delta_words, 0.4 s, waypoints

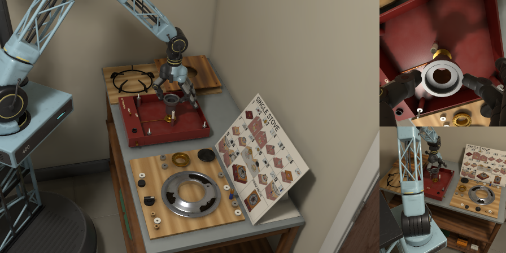R 11 1111 1461, 0 100 -1, 99 0 -15, 64, tips 0 -46 173, 30 94 176, 0 41 173, -30 108 171. Base. Camera 1247, 5 65 75, 100 -8 0

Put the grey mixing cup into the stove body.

R down 30 close 15t500514497i500501500m500481496r500501500 B500500500
